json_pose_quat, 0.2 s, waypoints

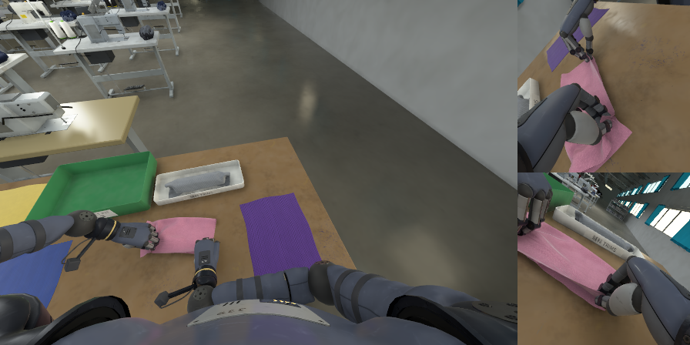R 293 198 18, 34 18 -92, 92 12 37, 0, tips 15 41 125, 20 51 126, 4 48 125, -12 47 122, -28 49 109. L 299 402 19, -1 3 -100, -4 100 3, 0, tips 17 -45 122, 20 -59 126, 4 -54 125, -13 -50 122, -28 -52 109. Base. Head 0 52. Camera 125 0 686, 61 0 -79, 0 -100 0
{"right": {"position": [0.293, 0.198, 0.018], "rotation": [0.073, 0.636, 0.746, 0.183], "gripper": 0.000, "thumb": [0.015, 0.041, 0.125], "index": [0.020, 0.051, 0.126], "middle": [0.004, 0.048, 0.125], "ring": [-0.012, 0.047, 0.122], "little": [-0.028, 0.049, 0.109]}, "left": {"position": [0.299, 0.402, 0.019], "rotation": [0.004, 0.021, -1.000, -0.015], "gripper": 0.000, "thumb": [0.017, -0.045, 0.122], "index": [0.020, -0.059, 0.126], "middle": [0.004, -0.054, 0.125], "ring": [-0.013, -0.050, 0.122], "little": [-0.028, -0.052, 0.109]}, "base": [0.000, 0.000, 0.000], "head": [-0.002, 0.909]}

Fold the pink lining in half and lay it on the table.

{"right": {"position": [0.293, 0.198, 0.015], "rotation": [0.073, 0.638, 0.745, 0.181], "thumb": [0.017, 0.063, 0.115], "index": [0.019, 0.037, 0.121], "middle": [0.005, 0.042, 0.122], "ring": [-0.012, 0.048, 0.122]}, "left": {"position": [0.299, 0.403, 0.015], "rotation": [0.000, 0.021, -1.000, 0.016], "thumb": [0.017, -0.057, 0.117], "index": [0.020, -0.046, 0.121], "middle": [0.004, -0.050, 0.123]}, "base": [0.000, 0.000, 0.001]}
